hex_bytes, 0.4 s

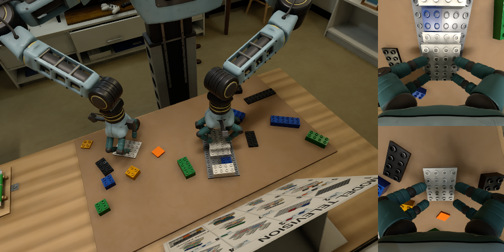R -236 648 493, 0 100 0, 22 0 97, 45, tips 19 -31 115, 19 30 114, -19 30 114, -19 -30 114. L 62 634 499, 0 100 0, -100 0 -9, 42, tips 19 29 113, 19 -29 114, -19 -29 114, -19 29 113. Base. Camera 682, -4 75 66, 100 5 0

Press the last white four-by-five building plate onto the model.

8037FC87580080080093A8008008008008008008008008008008008007FE7FD8438037F97FFC2A800800800800800800800800800800800800800800800
